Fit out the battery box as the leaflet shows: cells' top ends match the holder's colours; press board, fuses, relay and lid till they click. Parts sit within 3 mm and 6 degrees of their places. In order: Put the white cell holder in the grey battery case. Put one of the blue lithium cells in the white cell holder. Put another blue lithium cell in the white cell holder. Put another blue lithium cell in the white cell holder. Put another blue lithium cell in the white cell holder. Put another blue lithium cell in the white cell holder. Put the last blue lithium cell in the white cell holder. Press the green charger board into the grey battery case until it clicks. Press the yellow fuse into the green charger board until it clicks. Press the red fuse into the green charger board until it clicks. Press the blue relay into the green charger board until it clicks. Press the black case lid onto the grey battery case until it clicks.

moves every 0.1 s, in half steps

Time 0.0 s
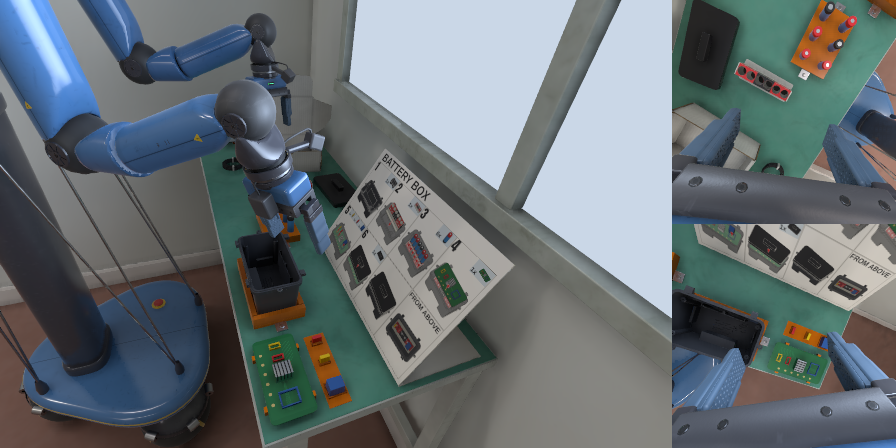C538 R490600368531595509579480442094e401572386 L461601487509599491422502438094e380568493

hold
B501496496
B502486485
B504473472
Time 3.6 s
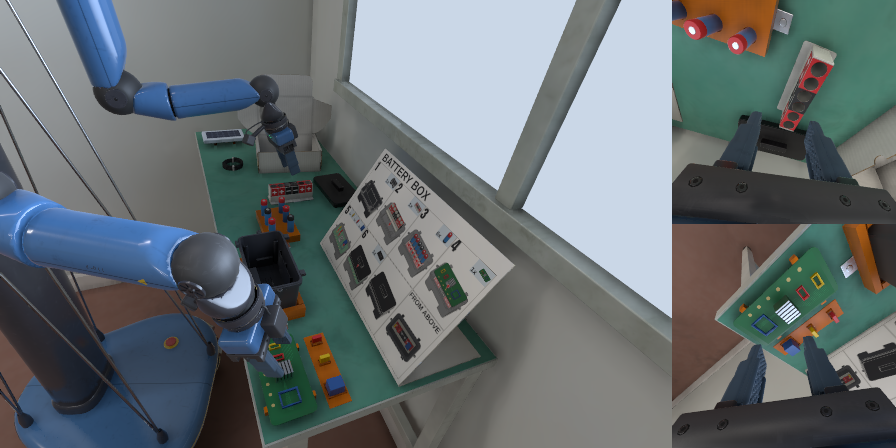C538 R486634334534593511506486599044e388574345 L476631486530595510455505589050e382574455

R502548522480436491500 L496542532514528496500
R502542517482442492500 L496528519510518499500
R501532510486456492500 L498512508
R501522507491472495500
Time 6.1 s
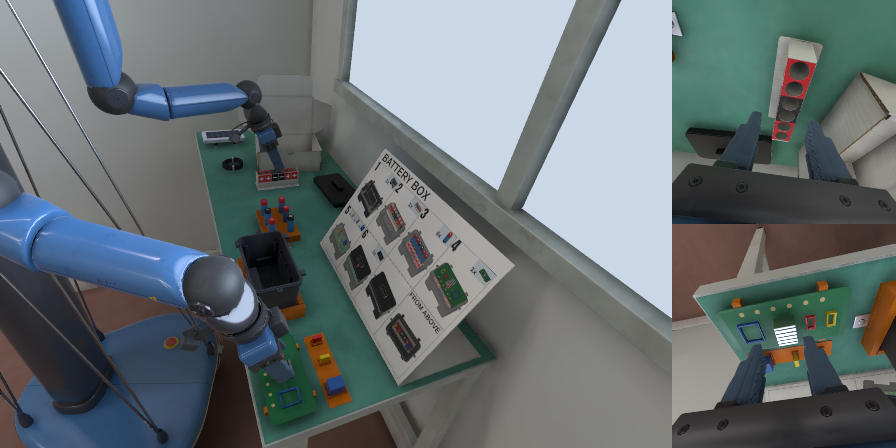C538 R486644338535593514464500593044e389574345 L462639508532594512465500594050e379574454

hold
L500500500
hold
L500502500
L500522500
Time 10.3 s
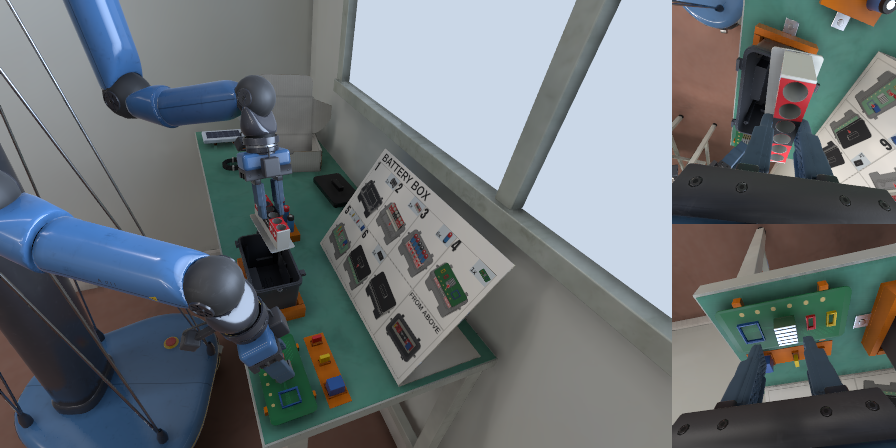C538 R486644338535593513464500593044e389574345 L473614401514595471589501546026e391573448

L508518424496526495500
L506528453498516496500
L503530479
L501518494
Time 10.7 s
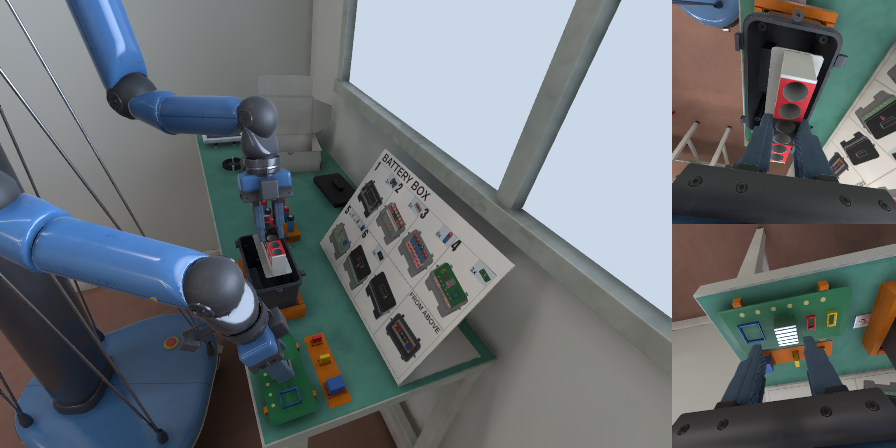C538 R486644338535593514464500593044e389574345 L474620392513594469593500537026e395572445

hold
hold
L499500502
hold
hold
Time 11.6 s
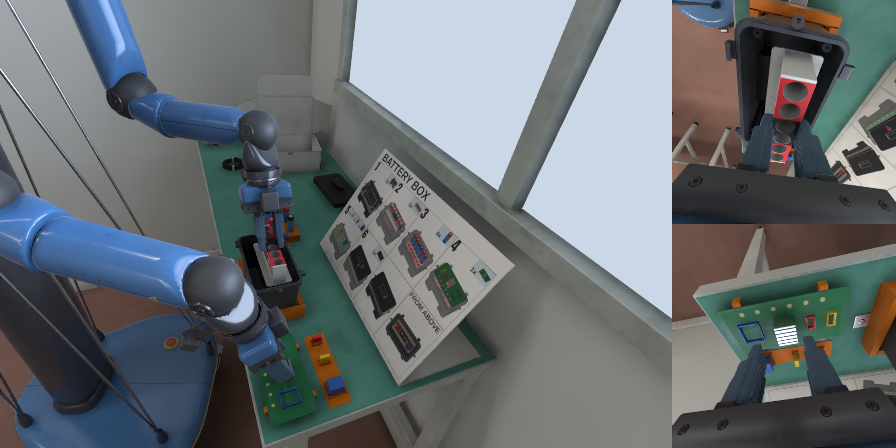C538 R486644338535593514464500593044e389574345 L474628392513594469593500537026e395572445

L500560500
L499568502
L499558502
L500544500
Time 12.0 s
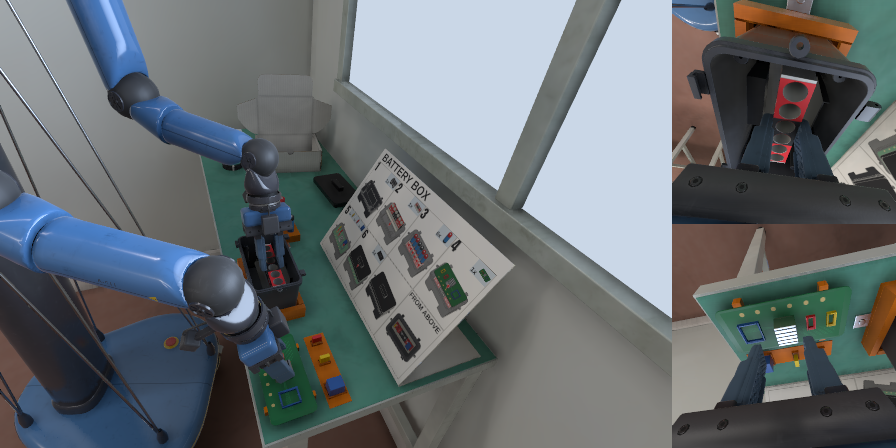C538 R486644338535593514464500593044e389574345 L474641392513594469593500537026e395572445

L500530500
L498518499500500500510
L500508500500500500504
hold
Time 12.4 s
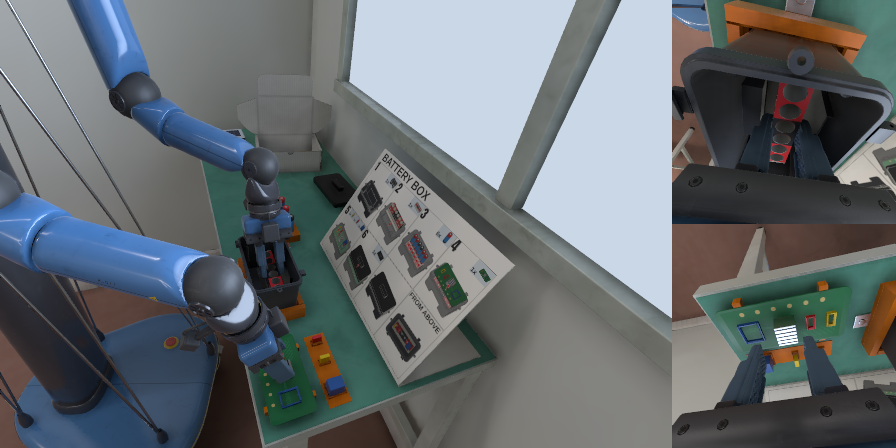C538 R486644338535593514464500593044e389574345 L474645392513594468593500537035e396571444

L499500502
hold
hold
hold
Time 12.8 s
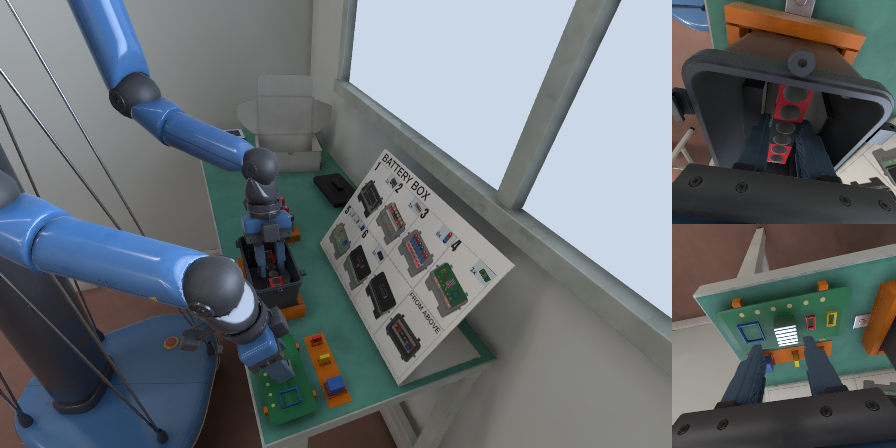C538 R486644338535593514464500593044e389574345 L474645392513594468593500537030e396571444

hold
L498464499
L498432503500496500500
L497430526500484500500
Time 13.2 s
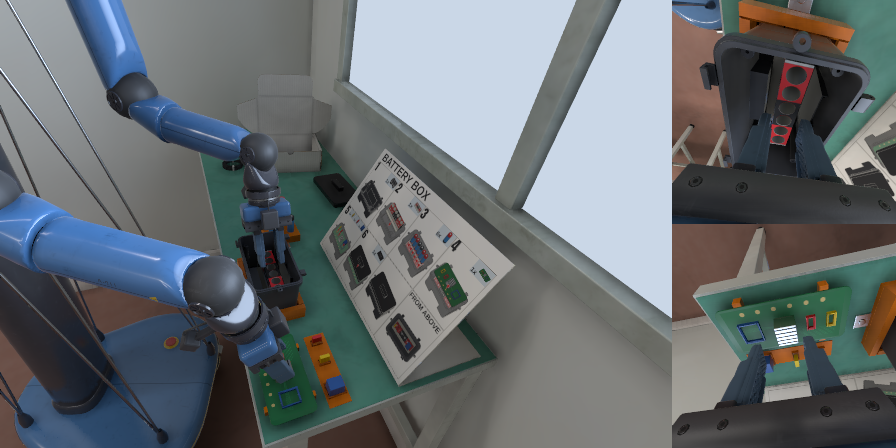C538 R486644338535593514464500593044e389574345 L474635393514594469592499540030e395572445

L495444550501472498500
L490466570500466500500
L488486583500464500506
L487498587498464499500
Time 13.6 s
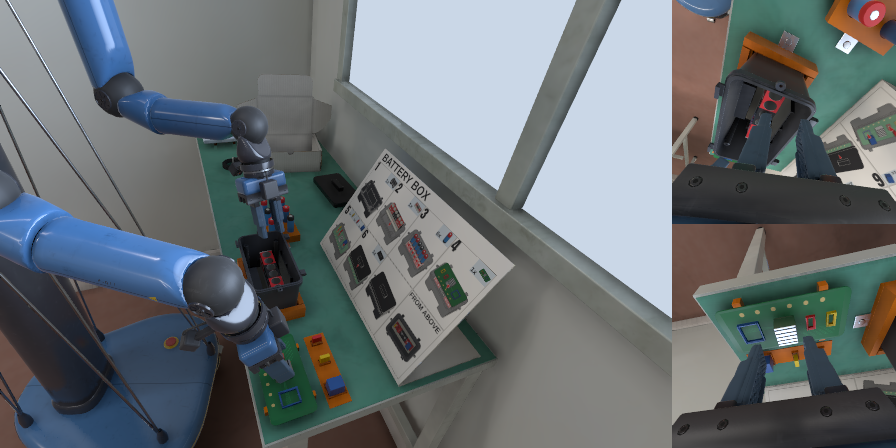C538 R486644338535593514464500593044e389574345 L472629409522594473578499562030e385573451

L487504587498464499500
L487510587499464497500
L487512584498466496500
L488514574498470496500
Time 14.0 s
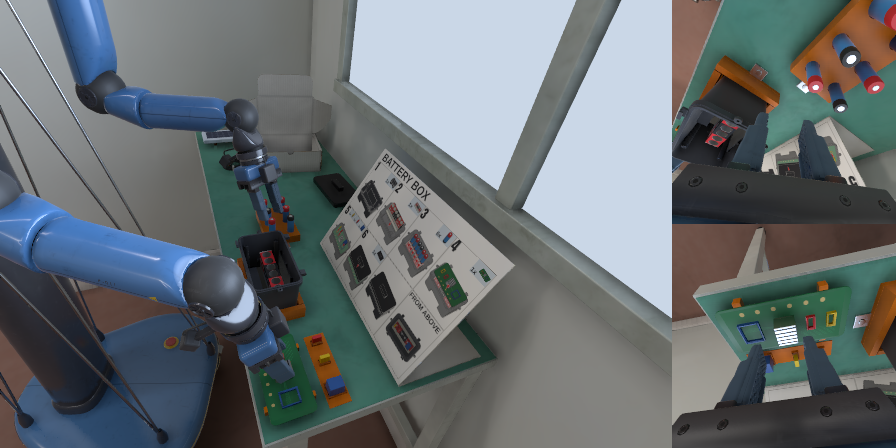C538 R486644338535593514464500593044e389574345 L469631428530593478559500581036e374574454

L492516562498474496500
L494518543498484499500
L495518525500492500500
L499512511
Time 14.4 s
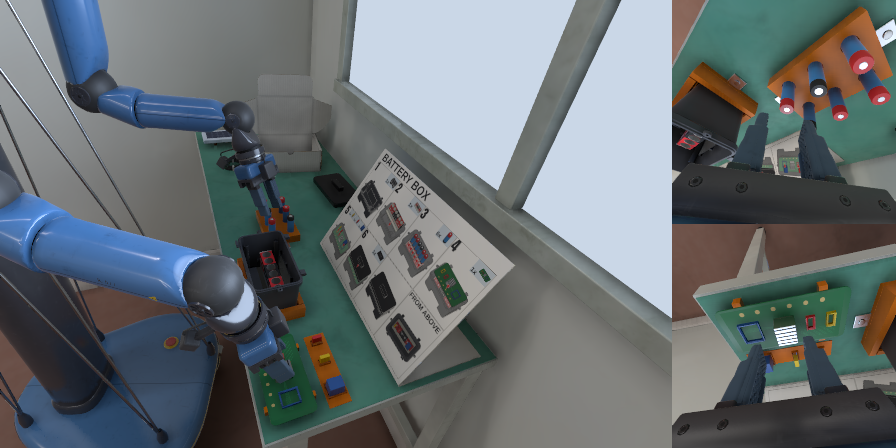C538 R486644338535593514464500593044e389574345 L468635437534592480550500587036e369573454

hold
hold
hold
L500520500
L500540500500500500490
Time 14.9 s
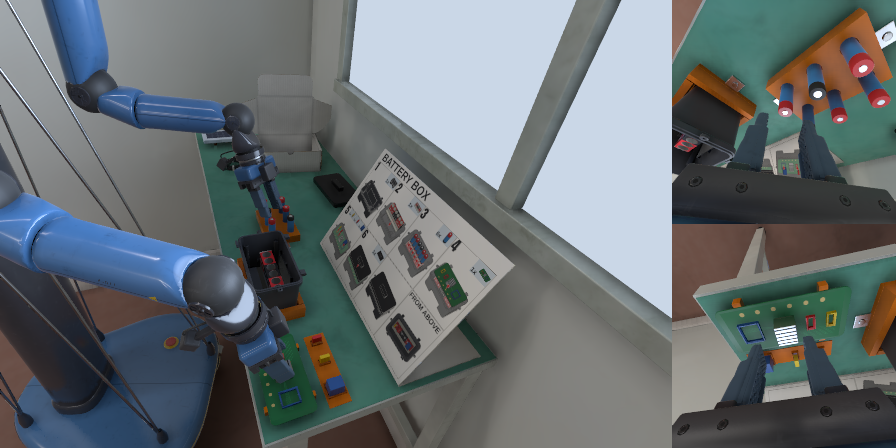C538 R486644338535593514464500593044e389574345 L468637437534592481550500587036e369573454

L500540500
L500528500
L498514499
L498504499
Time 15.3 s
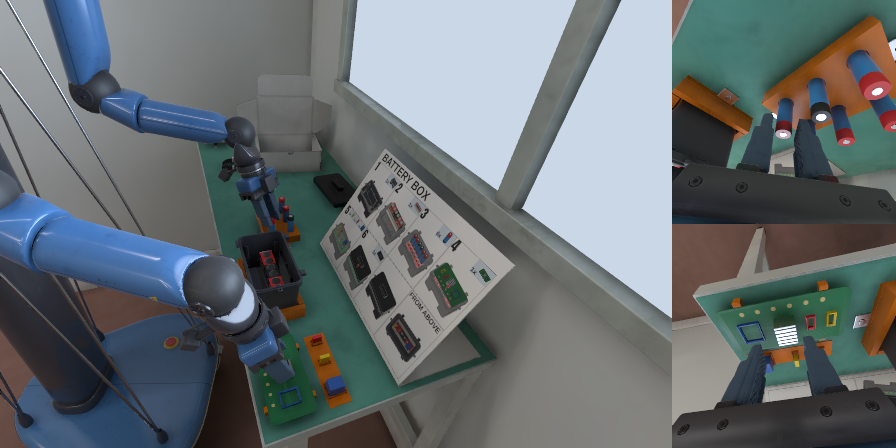C538 R486644338535593514464500593044e389574345 L468644437534592481550500587026e370573454

hold
L500500500500500500483
hold
hold
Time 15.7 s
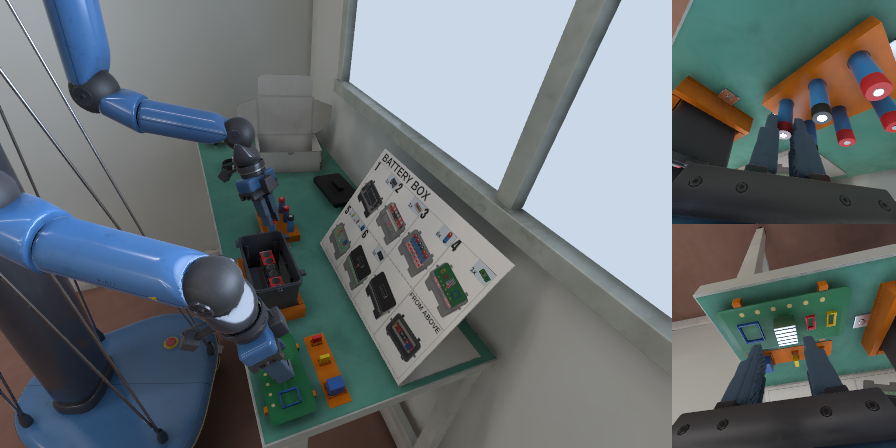C538 R486644338535593514464500593044e389574345 L468644437534592481550500586017e370573454

hold
L500492500500500500493
L500460500
L501426498500502500500
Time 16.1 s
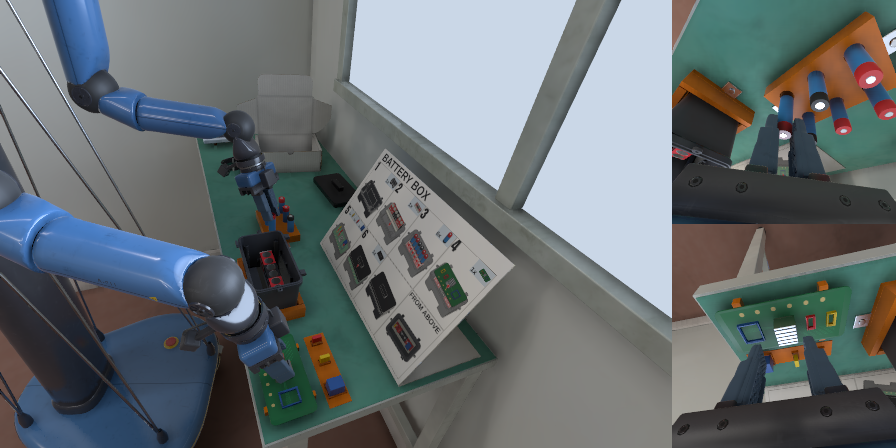C538 R486644338535593514464500593044e389574345 L468638437534592480550500586017e369573454

L501408489502512501500
L502404476501524503500
L510420450501530503500
L517442422501530503500
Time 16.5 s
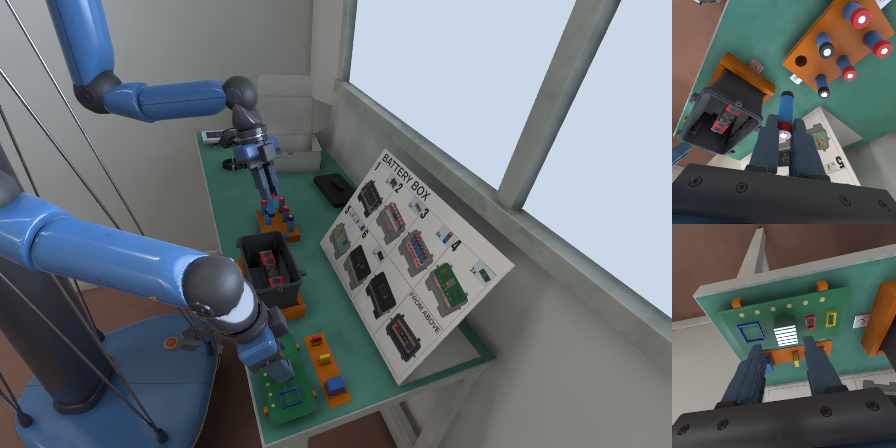C538 R486644338535593513464500593044e389574345 L469619429529593476565500576017e373574454

L521470406500530500500
L522494400500530500500
L521508397499530502500
L520512396497530501500
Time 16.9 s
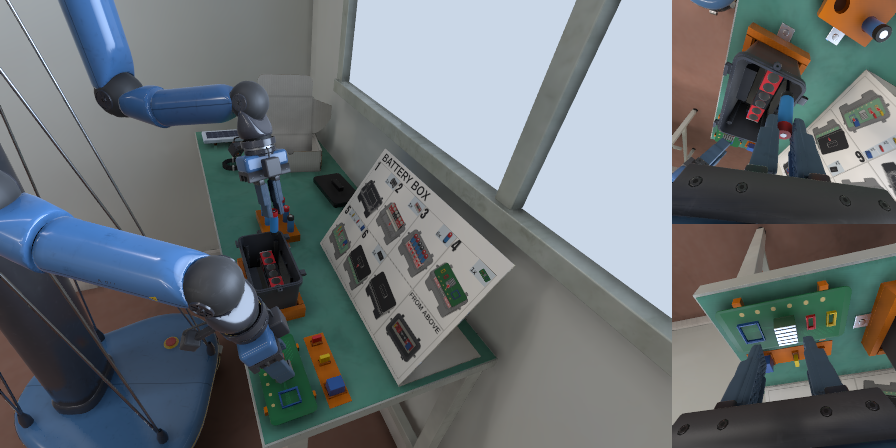C538 R486644338535593513464500593044e389574345 L474618406521593471580500559017e385573451

L520516396497530498500
L520520399497530498500
L519522410498526499500
L516522424498522499500
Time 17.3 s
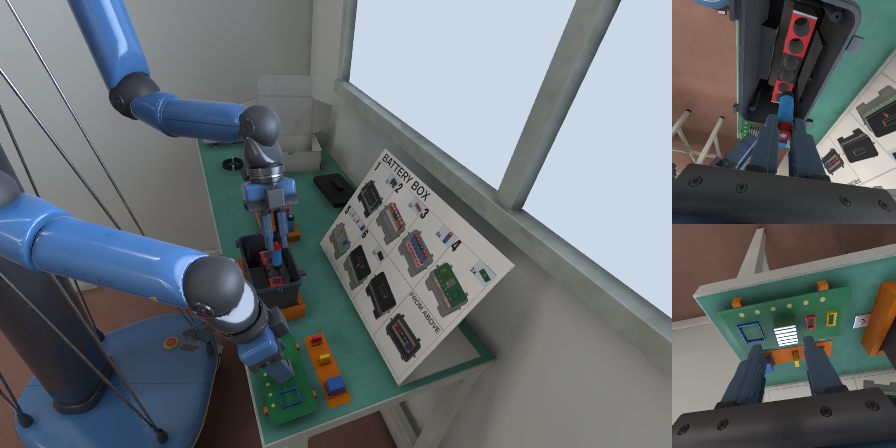C538 R486644338535593513464500593044e389574345 L478622385515593466591500541017e397571443

L511522449498514499500
L506520473
L501512489
L500504500498500499500
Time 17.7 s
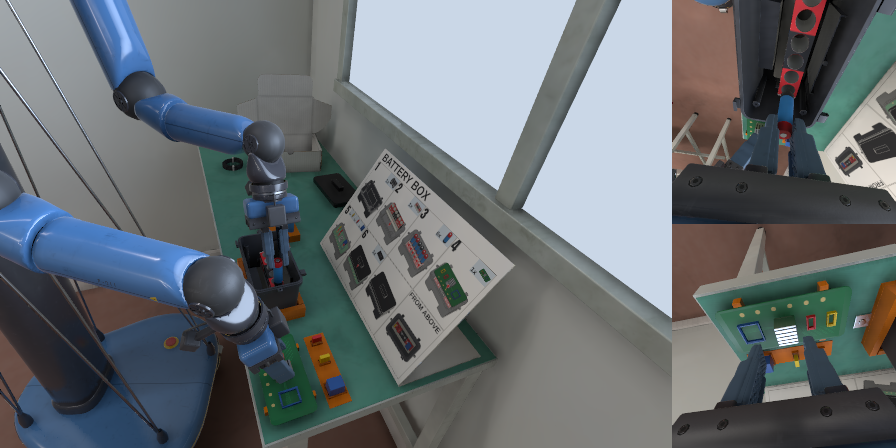C538 R486644338535593514464500593044e389574345 L479626379514592464593500538017e401570440

hold
hold
L501508498
L501516498499502502500
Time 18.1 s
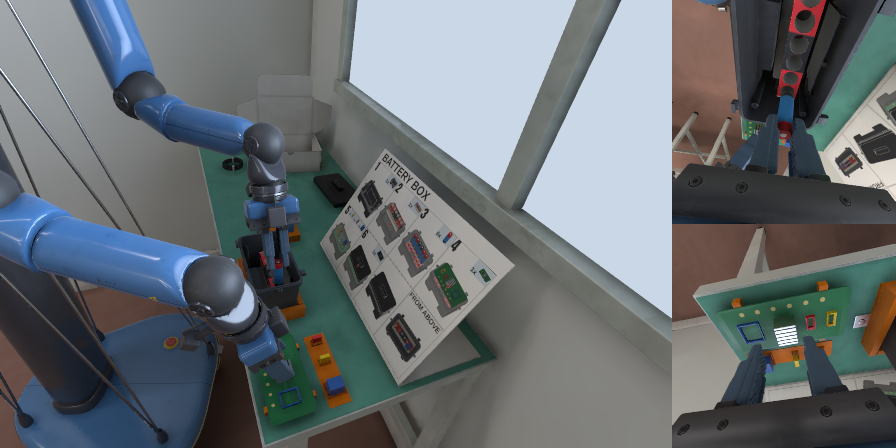C538 R486644338535593514464500593044e389574345 L479627379514592464593500537017e401570440

L500522500
L499528502
L500540500
L500550500
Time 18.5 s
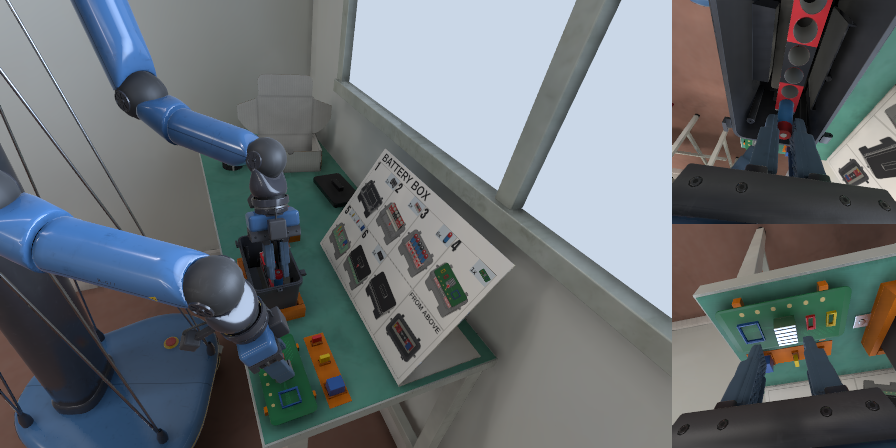C538 R486644338535593514464500593044e389574345 L479635379513592463593501537017e402569440

L500544500
L500530500501500498513
L499514502
hold
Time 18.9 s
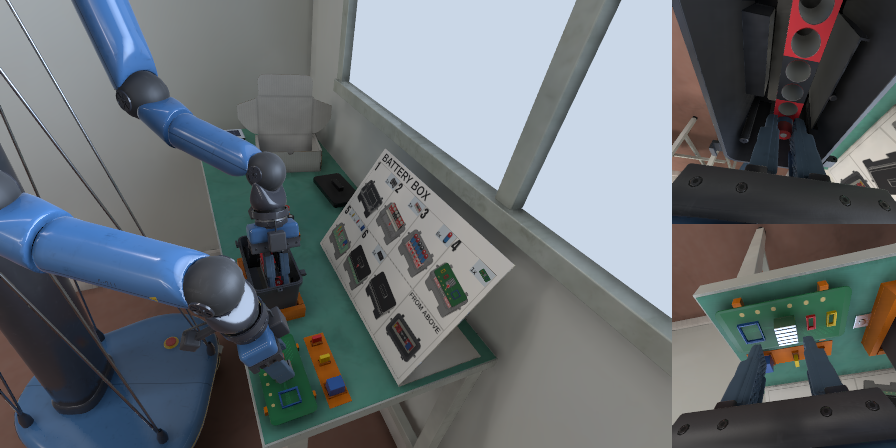C538 R486644338535593514464500593044e389574345 L479641379514592463593500536021e403569439

hold
hold
hold
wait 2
L500468500
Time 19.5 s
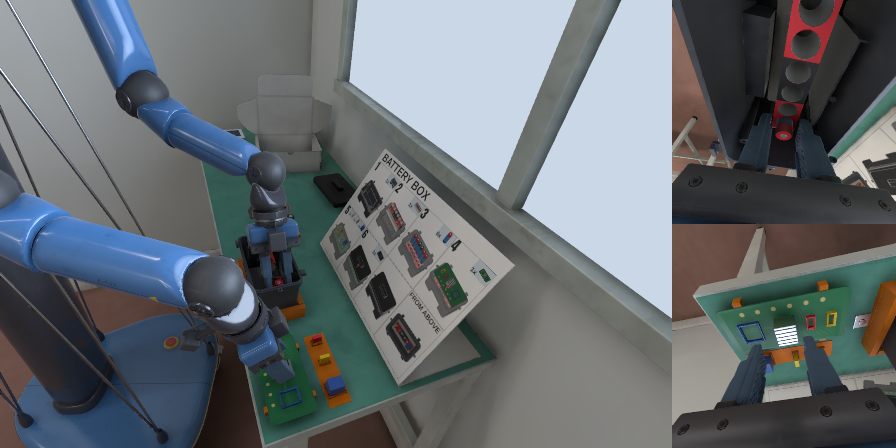C538 R486644338535593514464500593044e389574345 L479640380514592464593500536030e403569439

L499440506500498500500
L498442540502488501500
L497458579503476502500
L494478600501470503500
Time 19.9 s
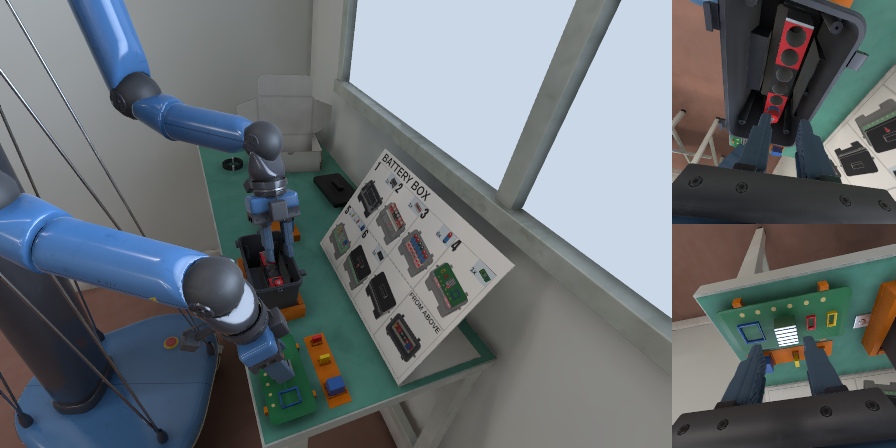C538 R486644338535593514464500593044e389574345 L479629391518593467588500548030e397571444

L494494609502470501506
L492504612502470501500
L493506611502470501500
L494506609503470499500
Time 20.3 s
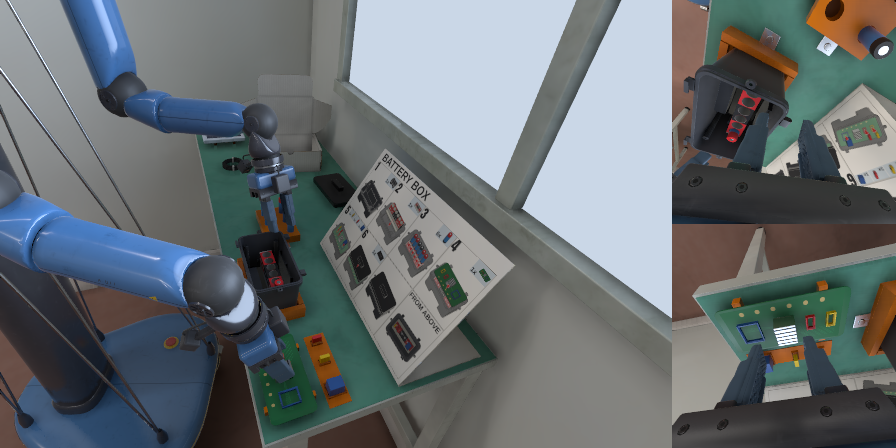C538 R486644338535593514464500593044e389574345 L477629416524593472574501567036e387573451

L495506610501470498500
L494508612501472498500
L493508611501472498500
L493512602499472497500
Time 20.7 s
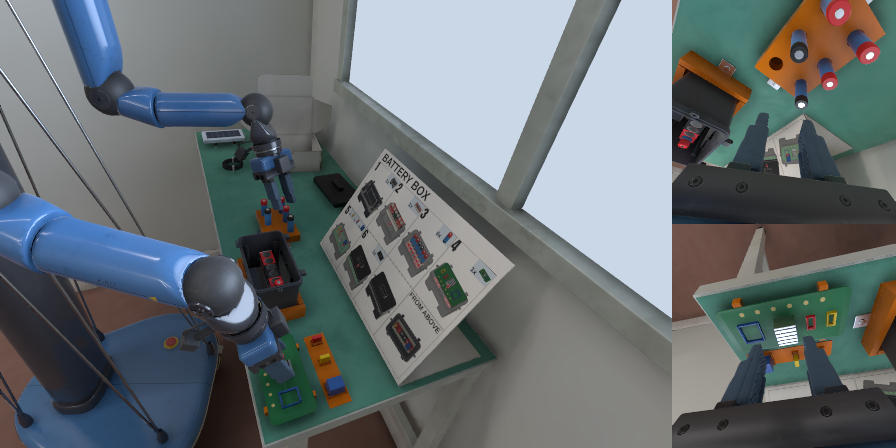C538 R486644338535593514464500593044e389574345 L476631440531592478558500581036e379574453

L495516587499476497500
L496520560500486500500
L499520534500494500500
L501512514
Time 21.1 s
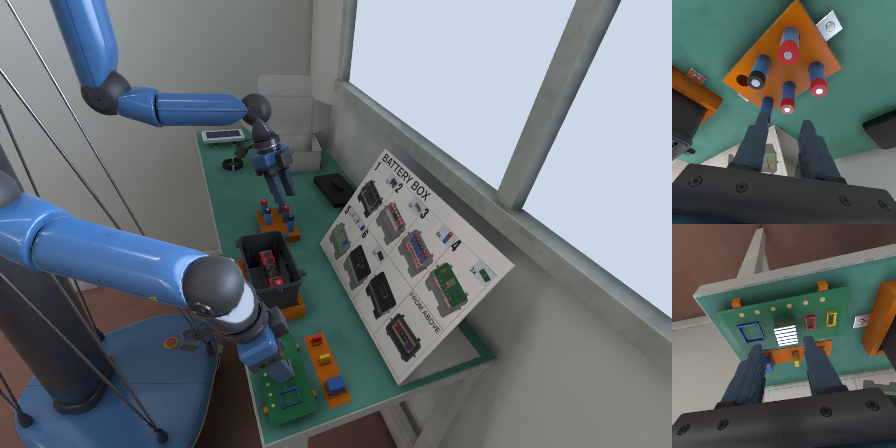C538 R486644338535593514464500593044e389574345 L475635452534592480550501586036e377574453

hold
hold
hold
L500522500
L500542500500500500490
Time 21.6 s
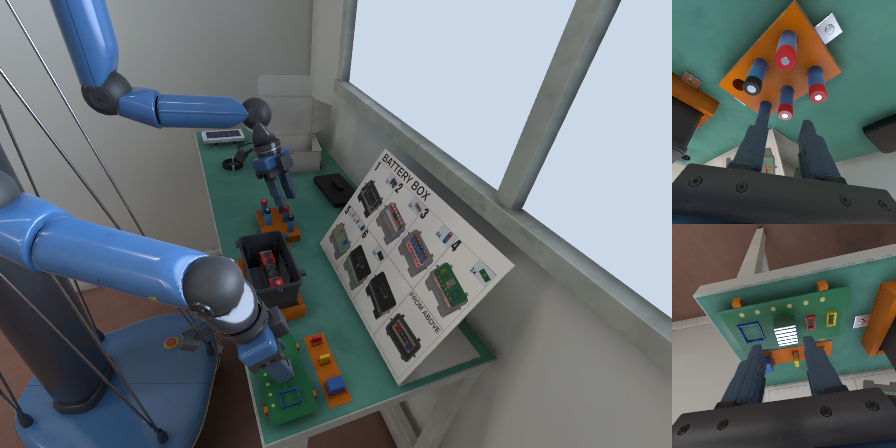C538 R486644338535593514464500593044e389574345 L475638452534592480550500586036e377574453

L500540500
L500528500
L498516499
hold
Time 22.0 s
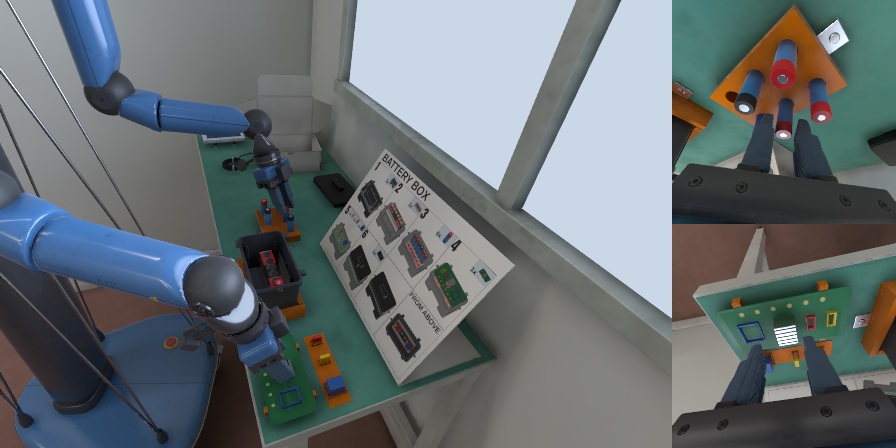C538 R486644338535593514464500593044e389574345 L476644452534592480550500586026e378574453

hold
L500498500502500501484
hold
hold
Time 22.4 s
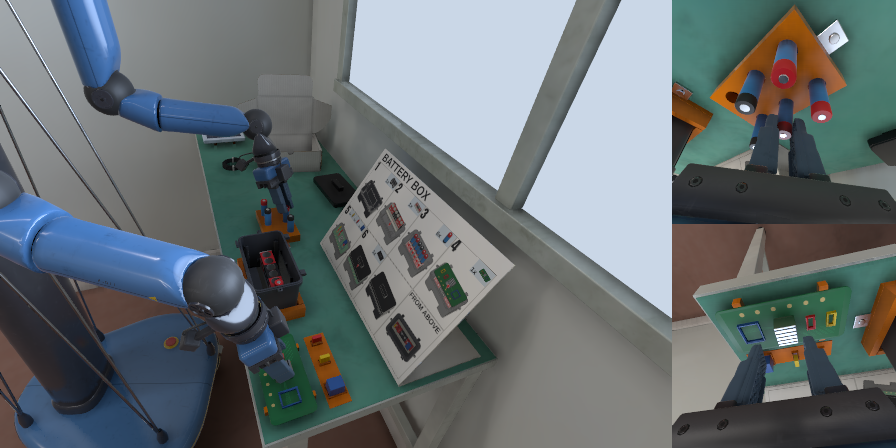C538 R486644338535593514464500593044e389574345 L476644452533592481550500586017e378574453

hold
L500494500498500499492
L500468500
L498440499500502500500
L498418487502510501500
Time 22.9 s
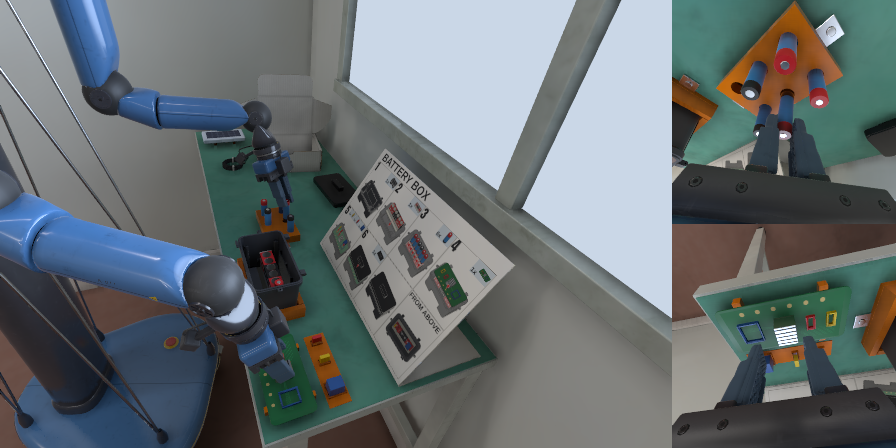C538 R486644338535593514464500593044e389574345 L476637452533592480551500586017e377574453

L501410470502520501500
L503422446502526501500
L505442422501526503500
L505464406501526503500
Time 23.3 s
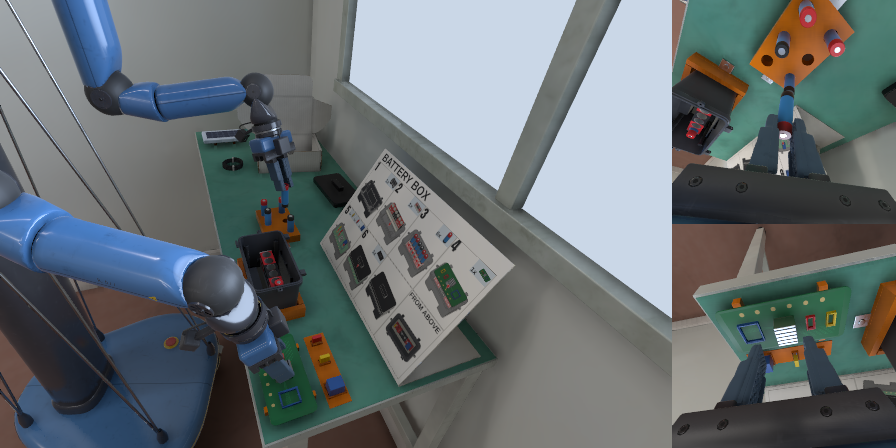C538 R486644338535593513464500593044e389574345 L476620440529593476565499576017e379574453

L503480401499526502500
L503490398498526499500
L504496396498526499500
L504496395498526499500
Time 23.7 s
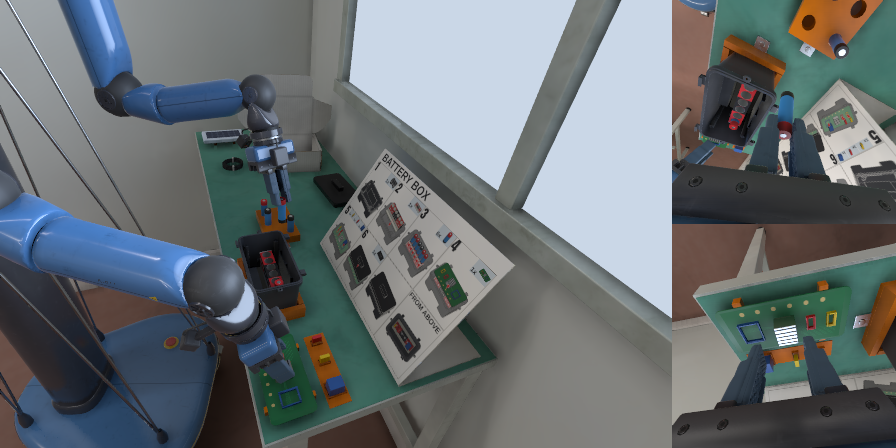C538 R486644338535593513464500593044e389574345 L476617418523593471579499562017e385573452

L504498396497524501500
L504502396497524501500
L504510399498526499500
L503524414498524499500
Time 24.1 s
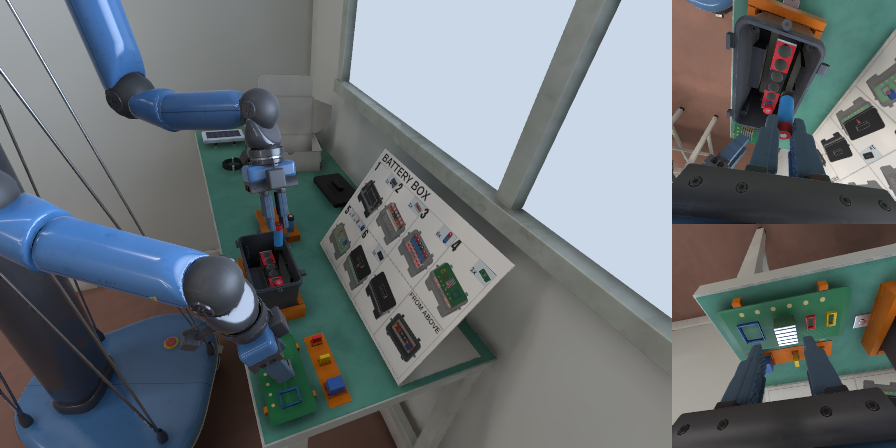C538 R486644338535593513464500593044e389574345 L477618395517593467589500545017e394572446

L502534432497518498500
L502534460497510498500
L500530484498504499500
L499518497
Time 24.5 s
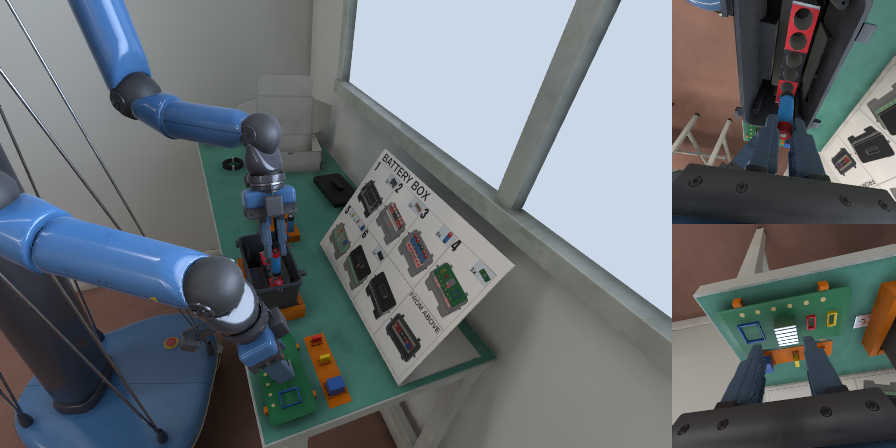C538 R486644338535593514464500593044e389574345 L477625384515592464593500537017e398571443

L500504500500500500500
hold
hold
L500510500499500502500
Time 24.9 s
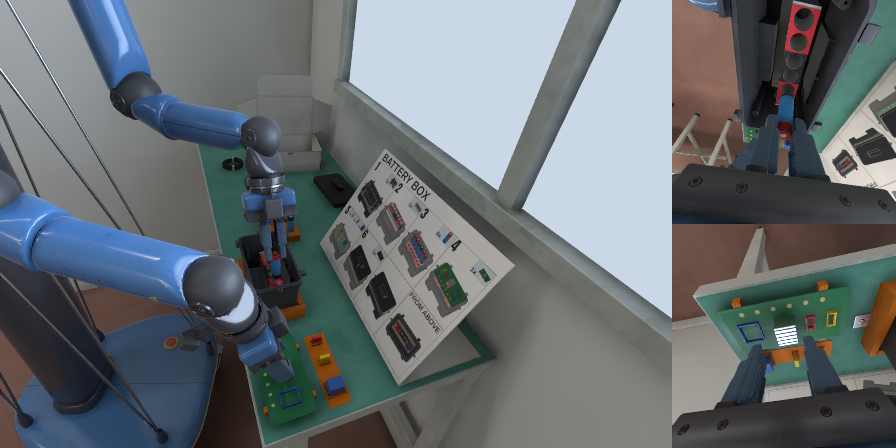C538 R486644338535593514464500593044e389574345 L477626384515592464593500537017e398571443

L499518502
L501522503499500502500
L500528500
L500542500
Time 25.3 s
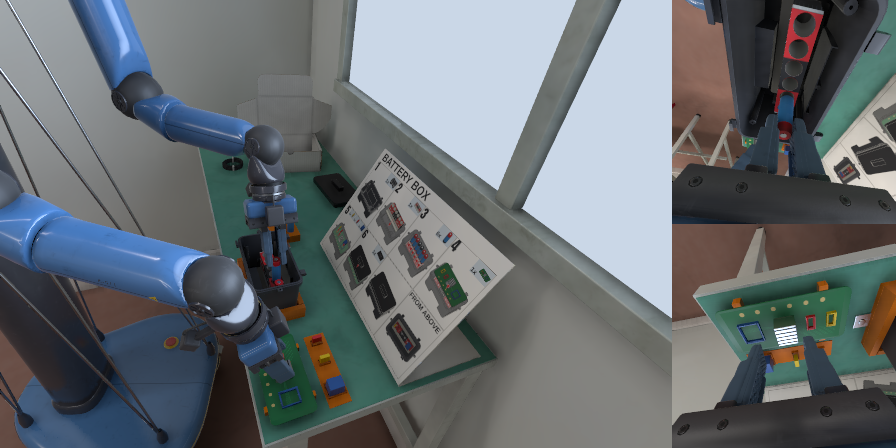C538 R486644338535593514464500593044e389574345 L477631385513592463593501537017e399571442

L500552500
L500544500
L500528500500500500513
L500512500
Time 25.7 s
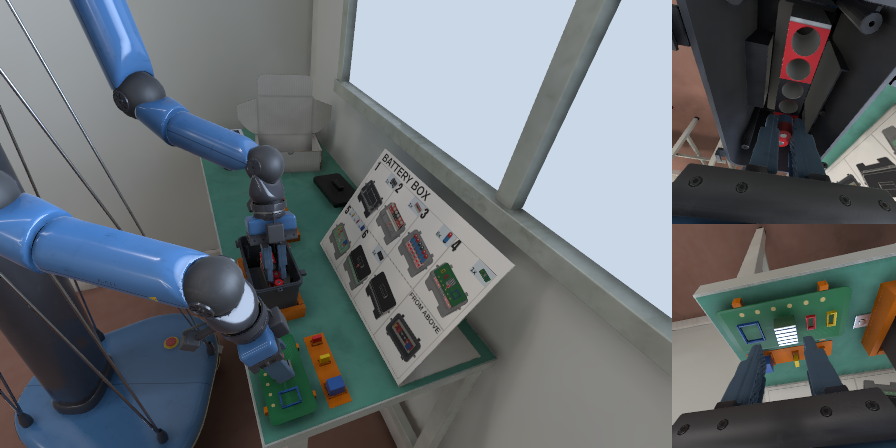C538 R486644338535593514464500593044e389574345 L477641384513592463593502536017e400570442

L499502502
hold
L500500500
hold
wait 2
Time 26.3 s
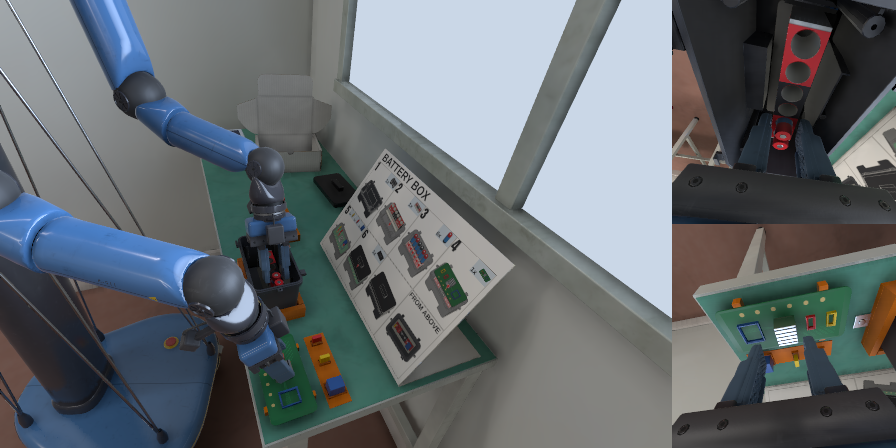C538 R486644338535593514464500593044e389574345 L477641385513592463593501537030e400570442

L500476500
L500452504500498500500
L499442534502486501500
L501444567503472502500
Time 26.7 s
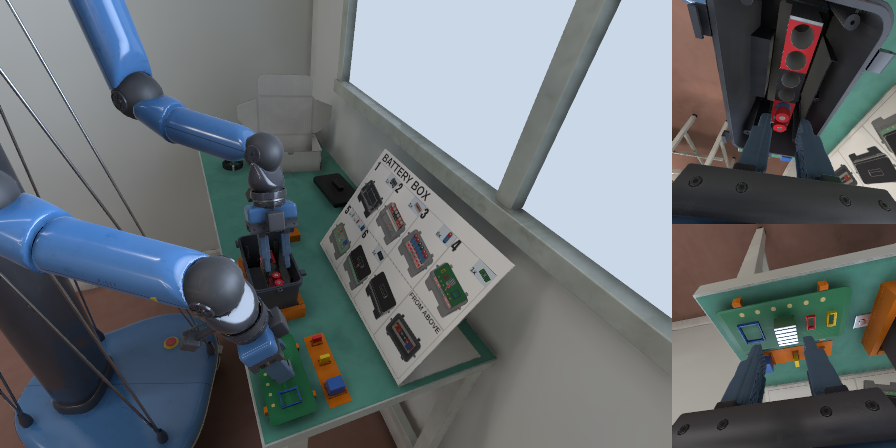C538 R486644338535593514464500593044e389574345 L478633388515592464591501541030e397571444

L503462592503466502500
L504484606503464499506
L503498612503464499500
L503502612502464501500
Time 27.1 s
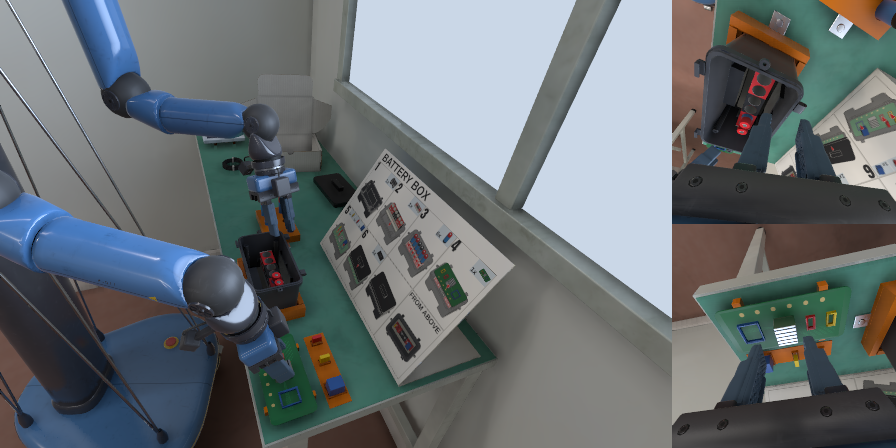C538 R486644338535593514464500593044e389574345 L479627410523593471577501564030e388573450

L503506612501464498500
L503510608499466497500
L502518598499468497500
L503526584501472498500
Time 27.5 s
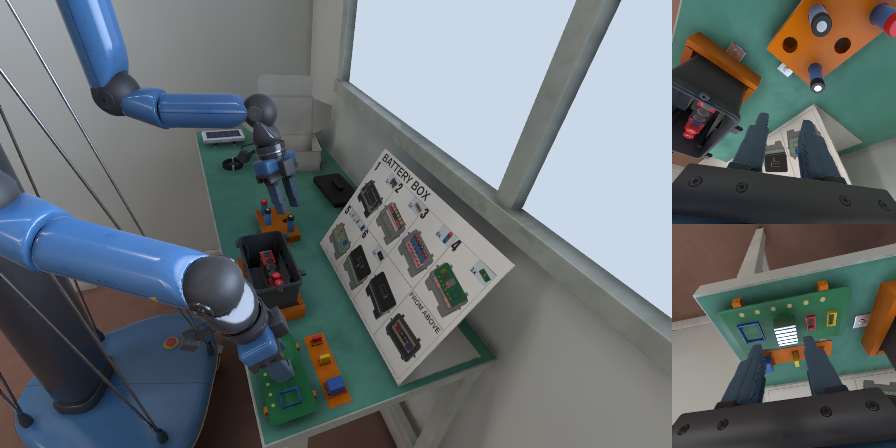C538 R486644338535593514464500593044e389574345 L479629433531592477558501582036e381574453

L501530556501482498500
L500528528501490498500
L501518510
hold
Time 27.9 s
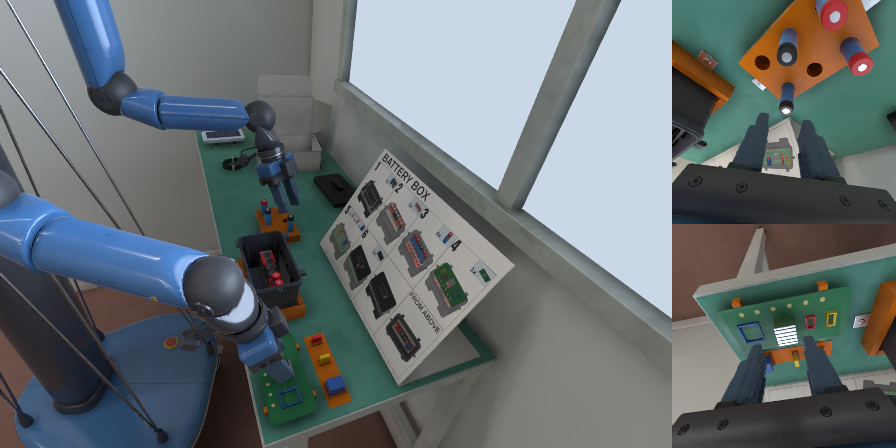C538 R486644338535593514464500593044e389574345 L480635441534592481550500587036e380574453

hold
hold
L500522500
L500542500500500500491
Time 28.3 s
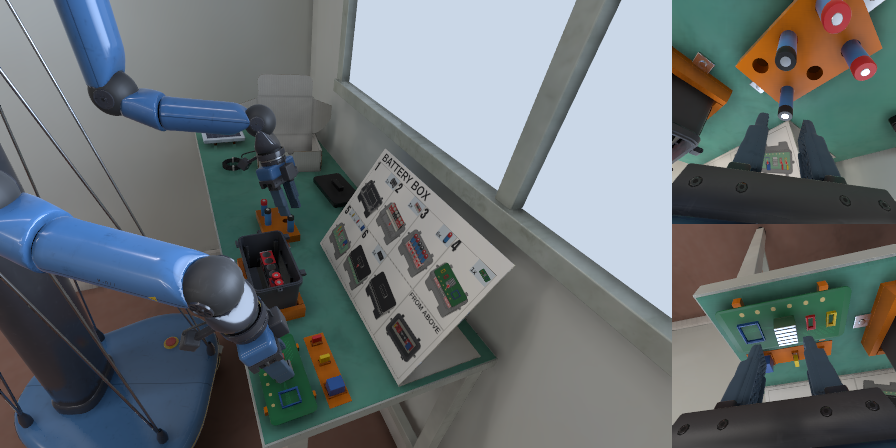C538 R486644338535593514464500593044e389574345 L480639441534592481550500587036e380574453

L500540500
L500528500
L500514500
hold
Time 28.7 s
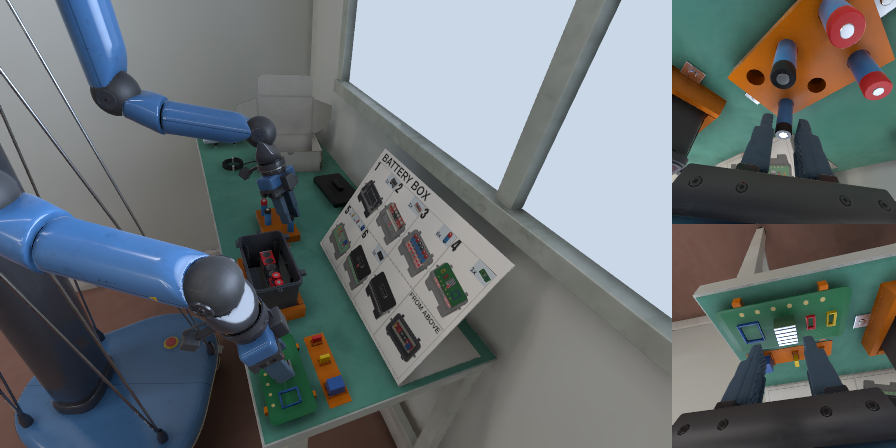C538 R486644338535593514464500593044e389574345 L480644441534592481550500587027e382574453

hold
L497500501500500500483
hold
L500500500
hold
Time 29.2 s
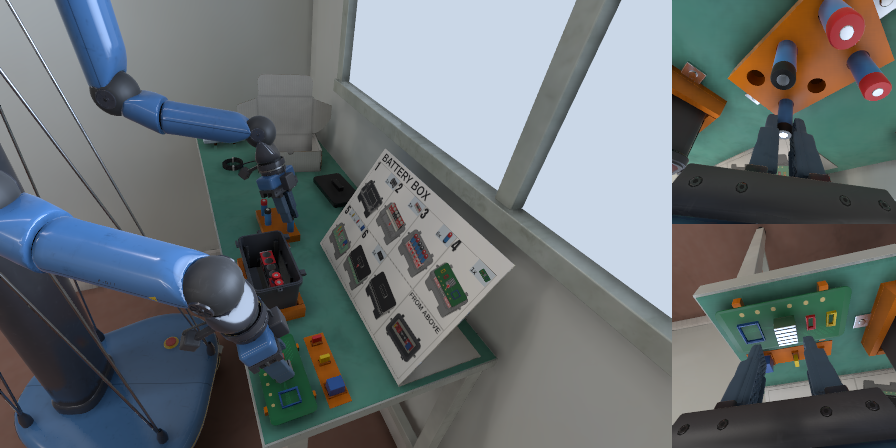C538 R486644338535593514464500593044e389574345 L480644441534592481550500587017e381574453

L500496500500500500493
L500476500
L501452498500502500500
L499428490502514501500
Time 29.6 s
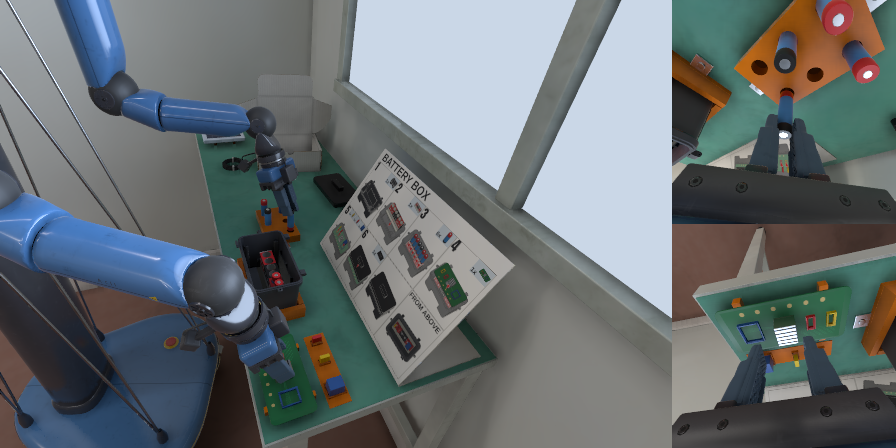C538 R486644338535593514464500593044e389574345 L480636441533592480552500585017e381574453

L497412477501526503500
L497416457501530503500
L495430435501530503500
L494452416499530502500
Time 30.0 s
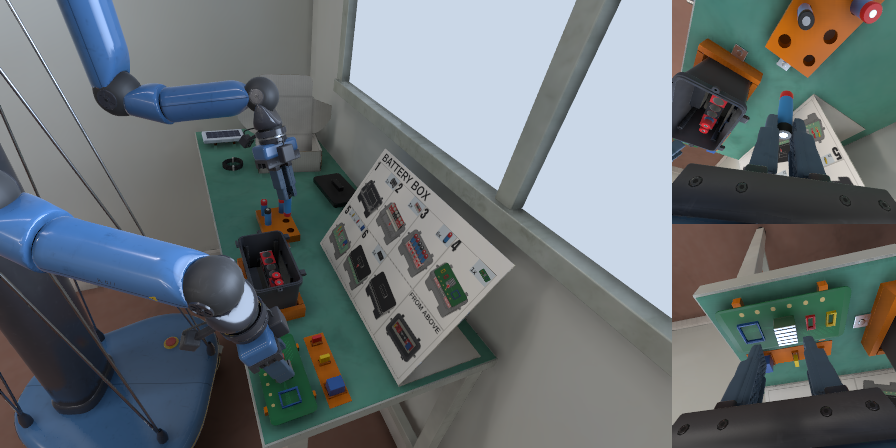C538 R486644338535593513464500593044e389574345 L479619430527593475569500572017e383574453

L494470405500530500500
L493484399500530500500
L493494399497530501500
L493504399497530501500
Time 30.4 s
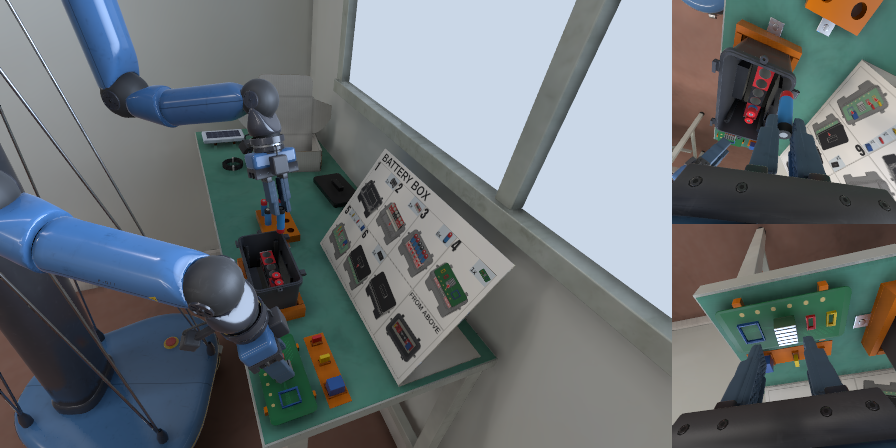C538 R486644338535593513464500593044e389574345 L477617408520593469584500554017e389573450

L493512402497530498500
L494524416497526498500
L495534435497522498500
L497536461498514499500
